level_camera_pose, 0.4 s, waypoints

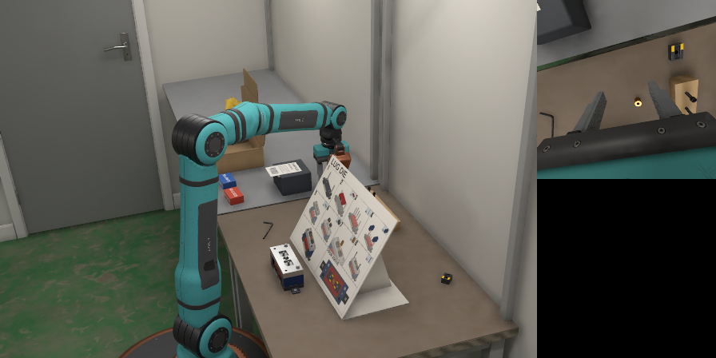R 147 1014 1958, -1 100 -1, 97 1 24, 66. Base. Camera 1108, -3 46 89, 100 6 0
R537753739499600499597501524066 B500500500

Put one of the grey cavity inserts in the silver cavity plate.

R560766752500600500597500524066
